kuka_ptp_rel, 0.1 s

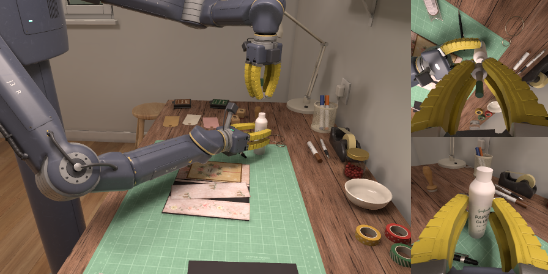R joints 31 14 -59 79 -31 -10 -110, 683 89 70, 73 67 -14, 67 -74 0, 35. L joints 73 20 -75 77 -147 117 142, 673 96 189, -1 1 -100, 81 59 0, 10. Camera 593 -804 476, -9 90 -43, 100 9 -1

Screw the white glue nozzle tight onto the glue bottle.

R: GRIP(29.4)
L: PTP_REL {A1 -0.26, A2 -0.61, A3 0.46, A4 -0.78, A5 -0.53, A6 0.43, A7 2.58}
L: GRIP(8.6)
